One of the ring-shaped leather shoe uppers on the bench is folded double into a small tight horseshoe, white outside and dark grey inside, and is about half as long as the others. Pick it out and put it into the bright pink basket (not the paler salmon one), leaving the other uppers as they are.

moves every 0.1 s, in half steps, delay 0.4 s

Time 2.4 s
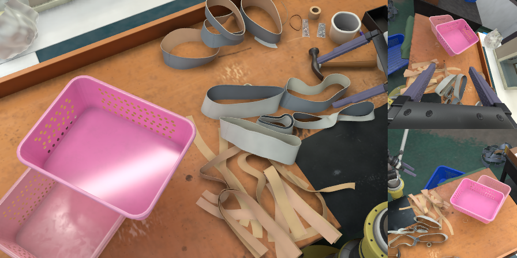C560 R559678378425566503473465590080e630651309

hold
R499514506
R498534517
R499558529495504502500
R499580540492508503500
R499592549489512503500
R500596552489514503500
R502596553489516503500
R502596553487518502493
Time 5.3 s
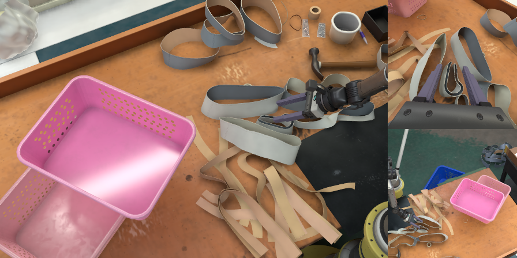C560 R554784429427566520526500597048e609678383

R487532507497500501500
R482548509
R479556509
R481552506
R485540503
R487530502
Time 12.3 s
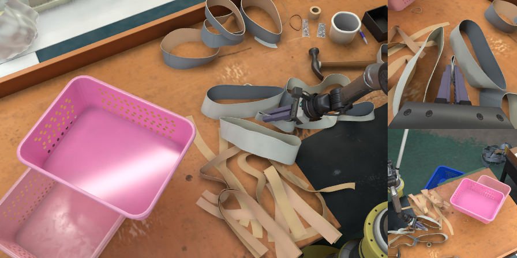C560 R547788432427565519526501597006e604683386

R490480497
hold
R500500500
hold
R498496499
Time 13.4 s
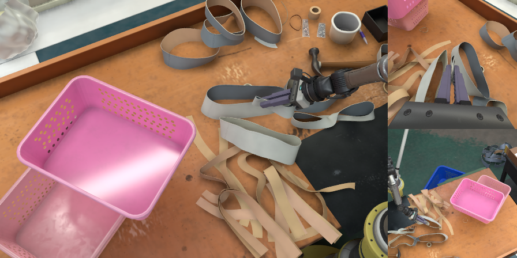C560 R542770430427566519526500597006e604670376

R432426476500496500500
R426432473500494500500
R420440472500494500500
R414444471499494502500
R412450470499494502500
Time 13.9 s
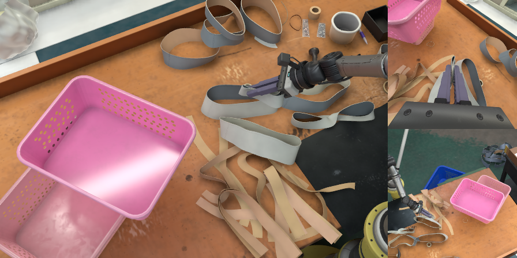C560 R526747424427566517523500597006e602660365

R411454467499494502500
R409460466500496500500
R405468466500496500500
R403474465501494503500
R403480465501494503500
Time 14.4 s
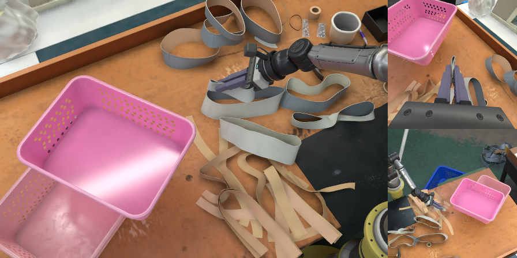C560 R505733416426566513518500598006e594657361

R401486464499494502500
R401494464499494502500
R401504464
R404514463501496503500
R406524464501494503500
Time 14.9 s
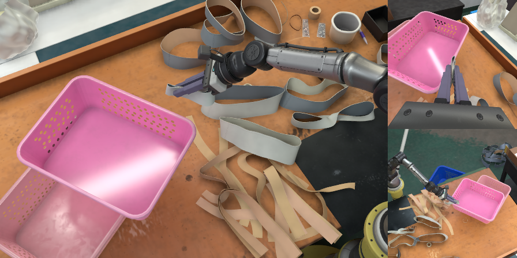C560 R478726407425566510513500599006e580661361

R409534466
R415552469499498502500
R422564473
R435576477
R446584483
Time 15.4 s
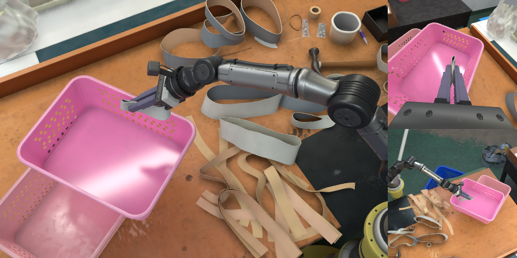C560 R452730397424565507508500600006e561674362

R456592488
R466592491
R477578497
R485562499
R488542501
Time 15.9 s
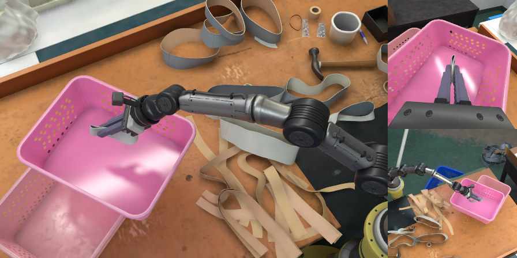C560 R433750391424565506508500600006e546693362

R493530501
R497516501
R500506500
hold
hold
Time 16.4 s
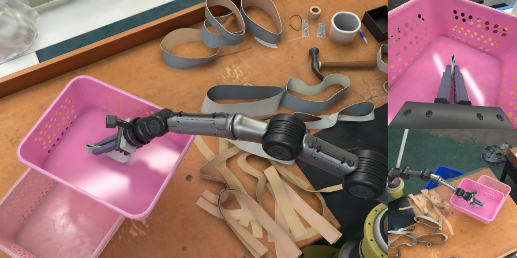C560 R428767390424564506508500600006e541704363

R500500500500500500540
R500500500500500500540
R500500500500500500540
R500500500500500500535
hold
hold
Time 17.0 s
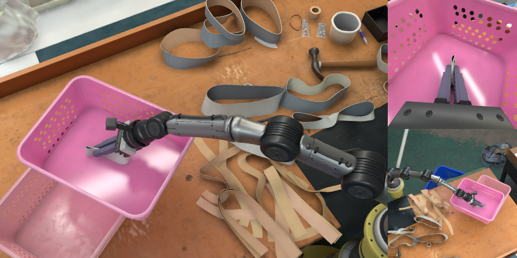C560 R428769390424564506508500600014e540705363

hold
hold
R504490500
R512470499
R522444498
R530424498
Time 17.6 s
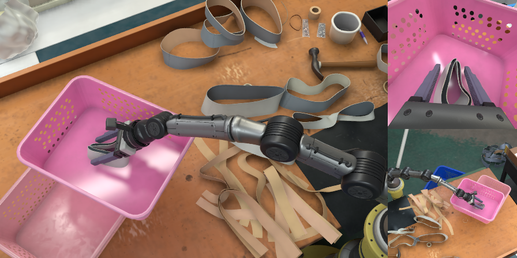C560 R428769390424564506508500600056e540705363

R538414497500500500524
R542412497
R542412497
R542414497
R538428497
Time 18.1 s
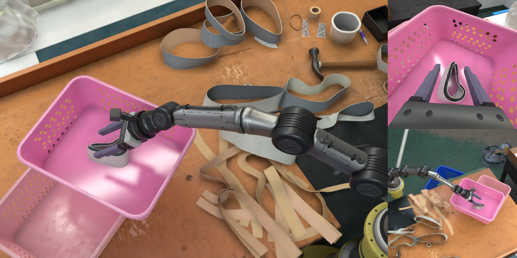C560 R434753389423564506508500600061e547691361

R529448497
R517470498
R506486501
hold
hold
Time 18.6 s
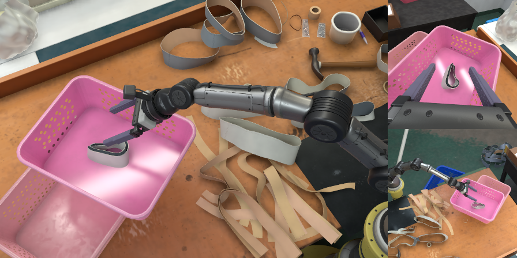C560 R445732389423564506508500600080e559675358

hold
hold
hold
hold
hold
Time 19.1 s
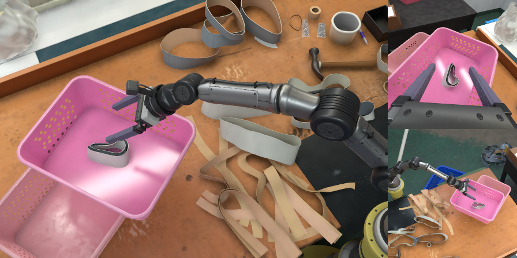C560 R445730389424564506508500600080e560674358

hold
hold
hold
hold
hold
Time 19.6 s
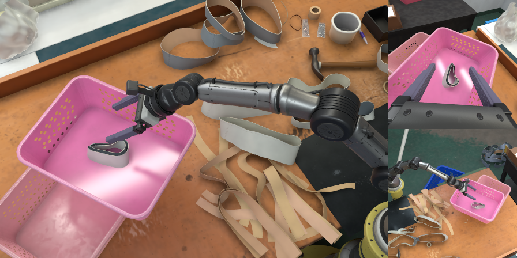C560 R445730389424564506508500600080e559674358

done
